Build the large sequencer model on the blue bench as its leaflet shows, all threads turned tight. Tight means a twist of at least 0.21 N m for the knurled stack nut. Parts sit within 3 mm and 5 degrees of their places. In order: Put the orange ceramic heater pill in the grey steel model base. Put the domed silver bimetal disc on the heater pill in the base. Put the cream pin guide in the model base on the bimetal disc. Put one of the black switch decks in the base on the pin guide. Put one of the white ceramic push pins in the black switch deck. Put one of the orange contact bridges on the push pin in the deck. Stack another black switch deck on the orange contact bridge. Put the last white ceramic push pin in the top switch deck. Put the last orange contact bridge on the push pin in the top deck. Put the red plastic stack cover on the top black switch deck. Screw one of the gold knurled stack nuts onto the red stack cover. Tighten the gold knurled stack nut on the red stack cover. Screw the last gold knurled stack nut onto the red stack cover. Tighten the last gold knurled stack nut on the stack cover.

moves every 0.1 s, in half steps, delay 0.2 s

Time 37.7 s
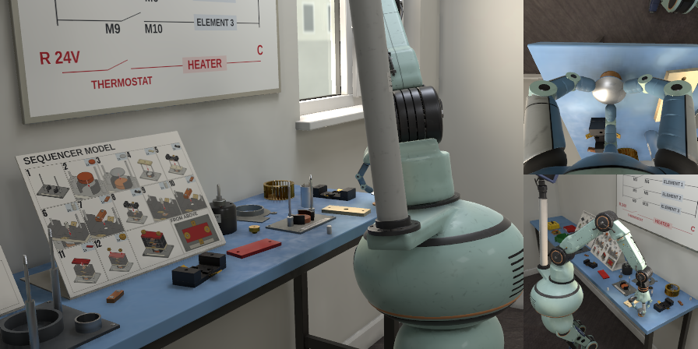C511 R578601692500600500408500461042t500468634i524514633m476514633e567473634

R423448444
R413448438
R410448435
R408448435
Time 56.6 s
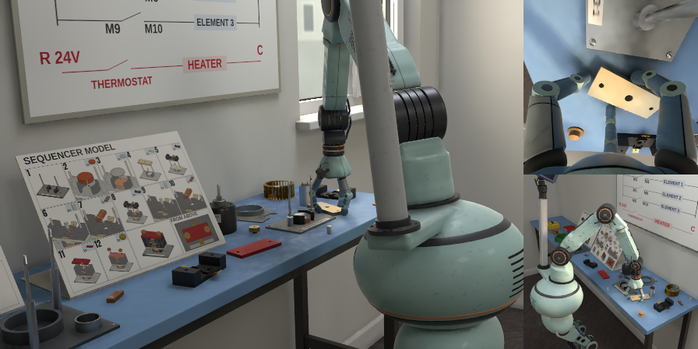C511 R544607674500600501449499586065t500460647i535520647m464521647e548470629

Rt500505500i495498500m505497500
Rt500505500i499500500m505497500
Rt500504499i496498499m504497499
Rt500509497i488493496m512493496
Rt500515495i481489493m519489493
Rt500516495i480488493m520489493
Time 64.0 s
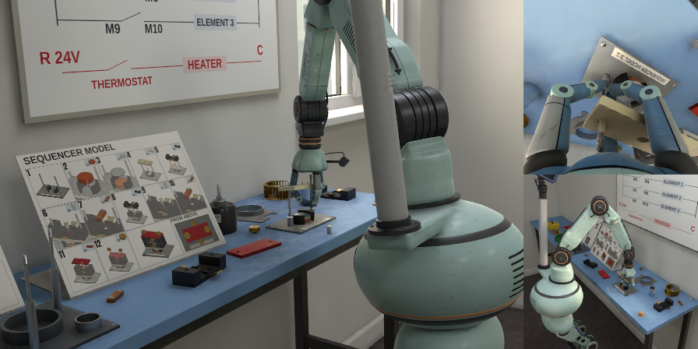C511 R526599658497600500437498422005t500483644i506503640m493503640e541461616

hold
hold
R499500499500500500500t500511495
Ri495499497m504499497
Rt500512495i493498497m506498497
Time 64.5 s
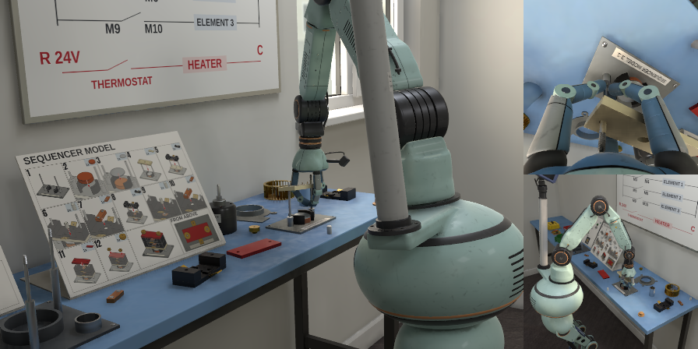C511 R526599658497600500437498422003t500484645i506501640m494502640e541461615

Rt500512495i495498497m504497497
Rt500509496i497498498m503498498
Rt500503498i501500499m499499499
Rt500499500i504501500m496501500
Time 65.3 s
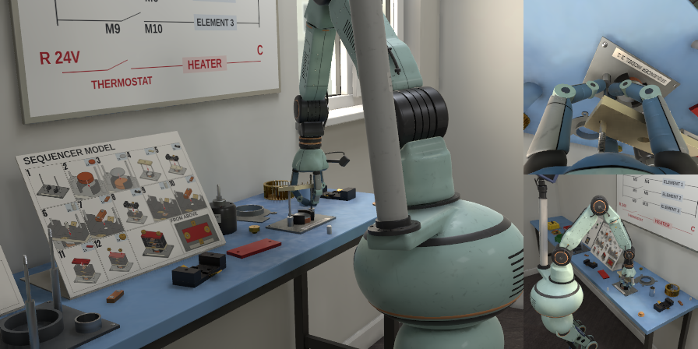C511 R526599658497600500437498422009t500482645i509502640m490503640e541461615

Rt500480501i521514505m479513505
Rt500493500m488508502
Ri506505501m494504501
hold
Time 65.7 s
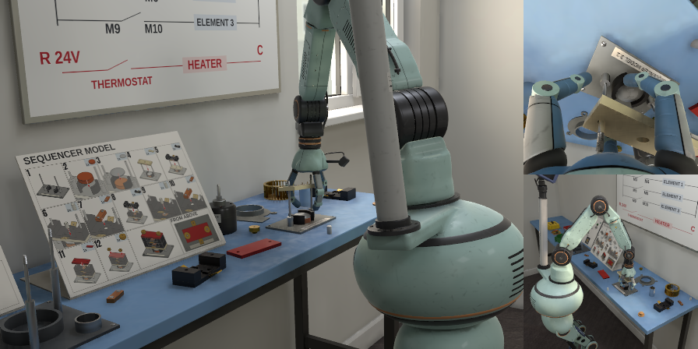C511 R526599658497600500437498422062t500457646i533517646m467517646e541461615

hold
Rm500501500
hold
Ri499500500
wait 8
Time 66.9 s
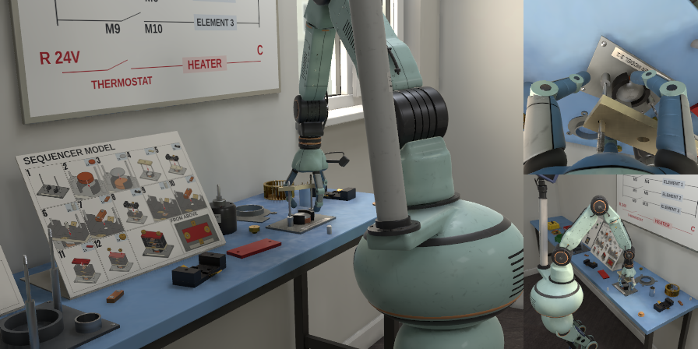C511 R526599658497600500437498422066t500459646i536520646m464521647e541461615

hold
R500496500
R499480499
R498458496
R498430496
R500410497
R500406500
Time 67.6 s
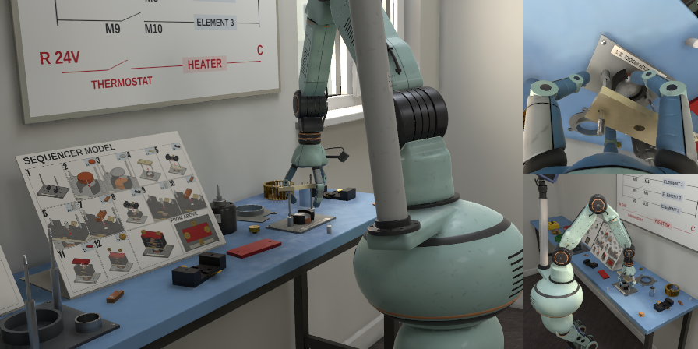C511 R526592657497600500437498422066t500459646i536520646m464521647e544456609

R500414500
R500450500
R500482500
hold
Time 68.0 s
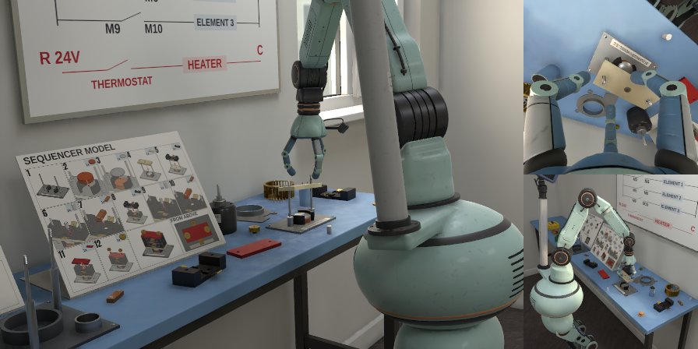C511 R525573657497600500437498422066t500459646i535520646m464521647e548449598

hold
R496502493t500505500i495497500m505497500
R488500486t500511500i490494500m510494500
R485500483499498499500t500511500i490494500m510494500
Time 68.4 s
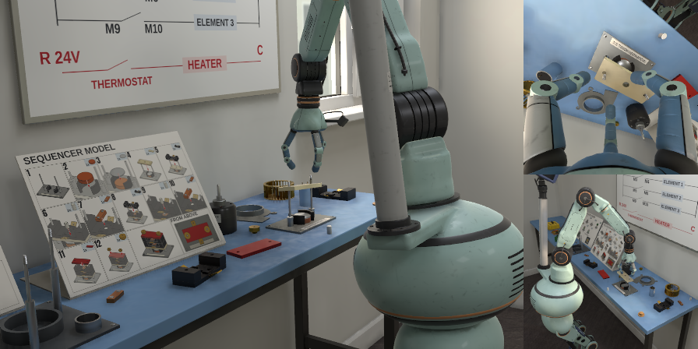C511 R525573657497600500437498422066t500459646i535520646m464521647e548449598

R487500482t500511500i490494500m511494500
R487500482t500511500i491495500m510495500
R487500482501498499500t500503499i495498498m505497498
R487500482t500502501i496498500m504498500
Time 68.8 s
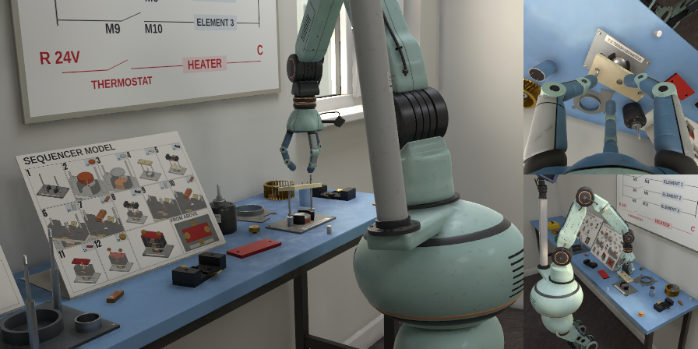C511 R523573653498600499438498422039t500473646i524513647m476514647e548449596

R487500482t500503499i495498498m505497498
R485500483499500499500t500509497i489494496m511494496
R485500483500498497500t500502500i499499500m502499500
R487500482t500505499i494496498m506497498
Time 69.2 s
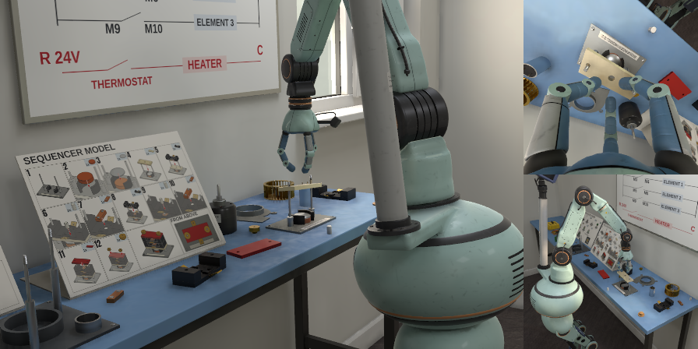C511 R520573649499600500438499421025t500478646i517510645m483510645e547448594

R487500482t500498501i502501501m498501501
Rt500498501i505503502m495503502
R497500497
Rt500498501i504502502m496502502
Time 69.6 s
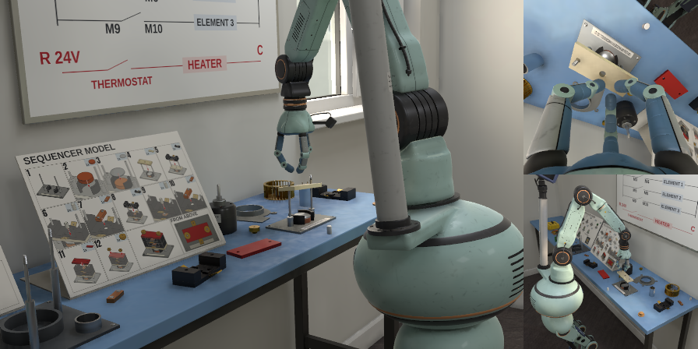C511 R517573646500600500439500421017t500481645i513508644m487508644e546448592

hold
R500504500
R500516500
R501528501
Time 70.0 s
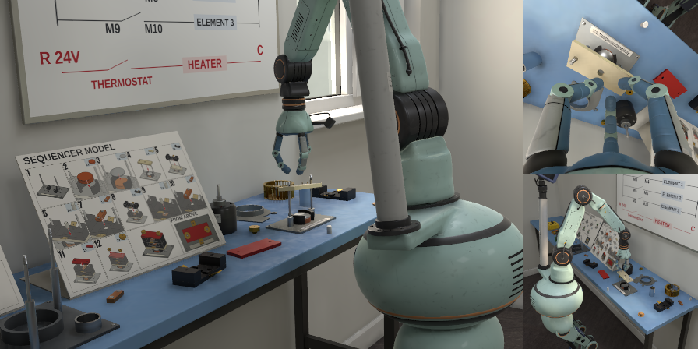C511 R517573646500600500439500421026t500479646i519511647m482511647e546448592

R501528501
R500522500
R500512500
R500504500
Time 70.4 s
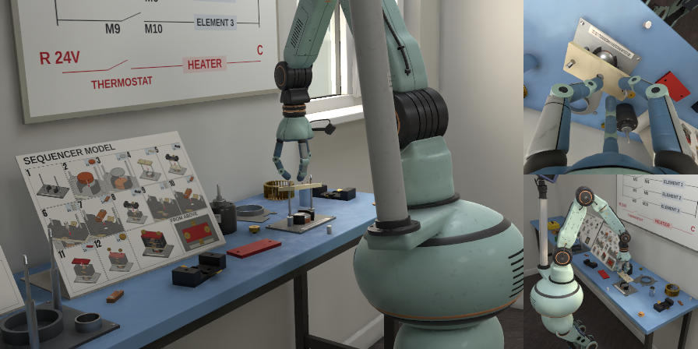C511 R517578646500600500439500421026t500479646i519511647m482511647e544450596

hold
hold
R500502500
R500508500
R500512500
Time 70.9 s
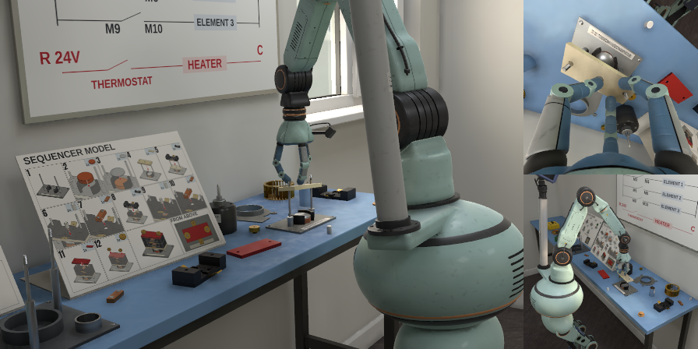C511 R517579646500600500439500421026t500479646i519511647m482511647e544450596

R500512500
R500510500
R500510500
R500512500
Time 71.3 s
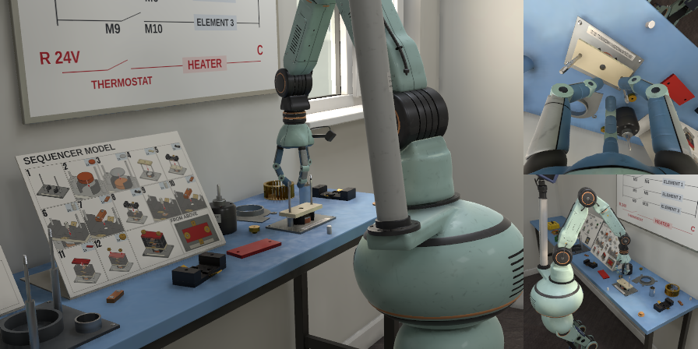C511 R517581646500600500439500421026t500479646i519511647m482511647e543451598

R500512500
R500512500
R500510500
R500510500
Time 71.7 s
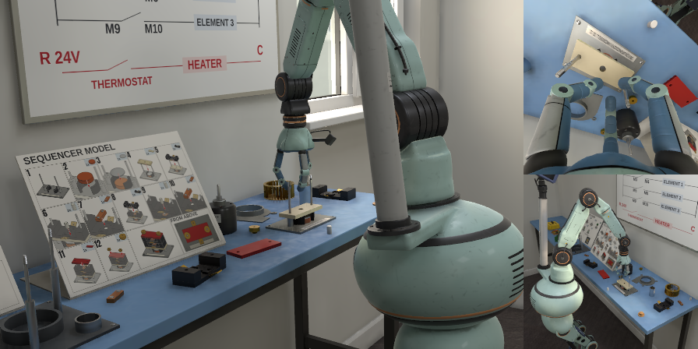C511 R517584646500600500439500421026t500479646i519511647m482511647e542452600

R500512500
R500512500
R500512500
R500512500
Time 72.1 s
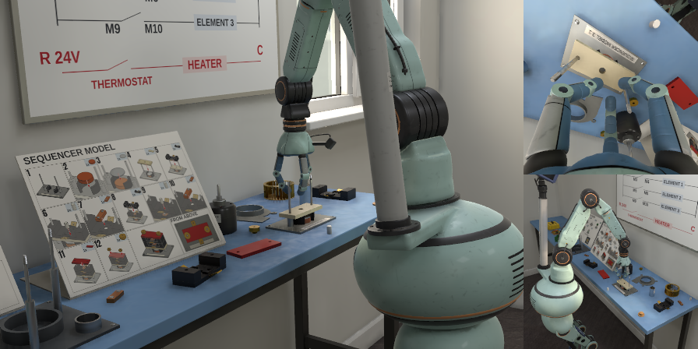C511 R517586646500600500439500421026t500479646i519511647m482511647e541453601

R500512500
R500510500
R500510500
R500512500
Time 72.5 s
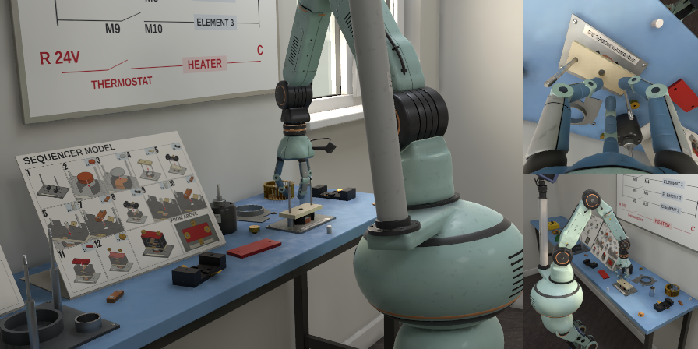C511 R517589646500600500439500421026t500479646i519511647m482511647e540454603

R500512500
R500512500
R500510500
R500510500
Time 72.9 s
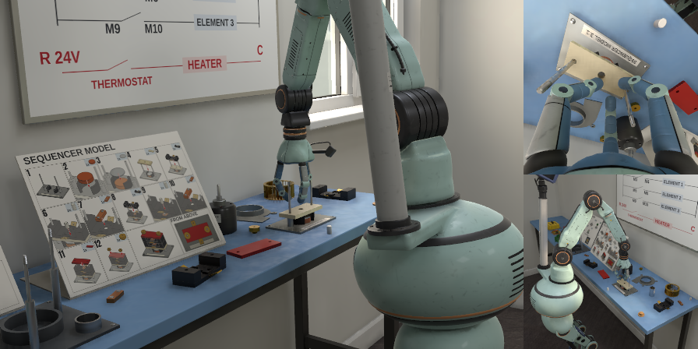C511 R517591646500600500439500421026t500479646i519511647m482511647e539455605

R500512500
R500512500
R500512500
R500512500
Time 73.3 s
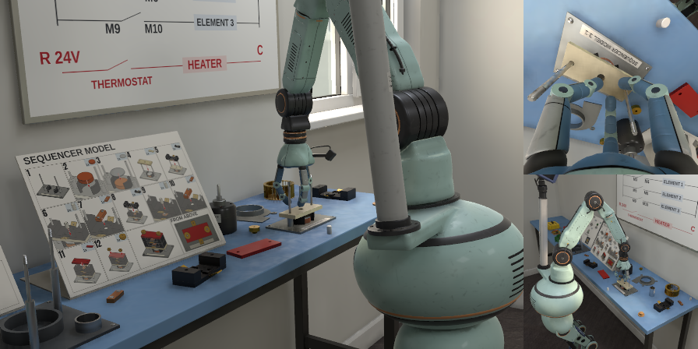C511 R517594646500600500439500421026t500479646i519511647m482511647e538457606

R500512500
R500510500
R500510500
R500508500
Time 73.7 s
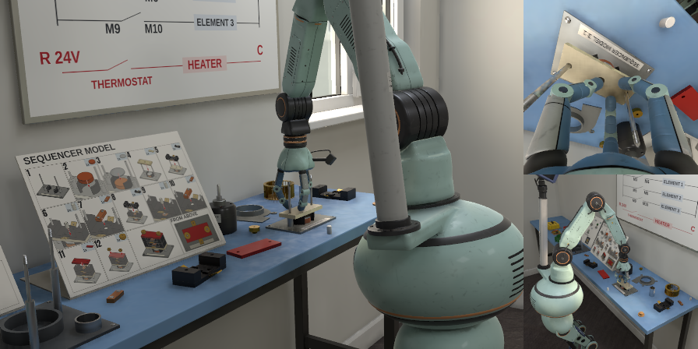C511 R517596646500600500439500421026t500479646i519511647m482511647e537458608

R500500500
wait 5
R500496500t500498500i501501500m498501500
R500472500t500486500i513508500m487508500
R503442500t500484500i514509500m486509500
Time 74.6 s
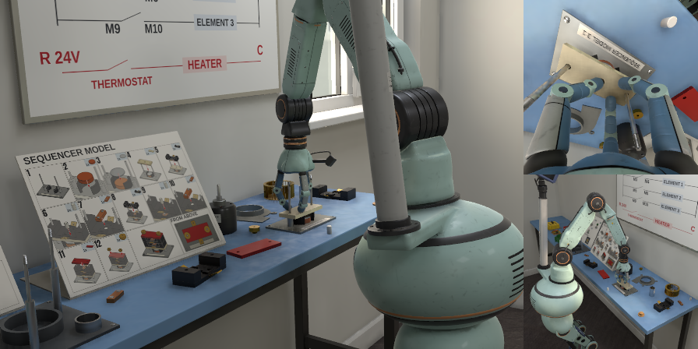C511 R517597646500600500439500421027t500478646i519511647m481511647e537458608

R503418500i511507500m489506500
R503408503t500491500i505503500
R501418501t500498500
R500440500
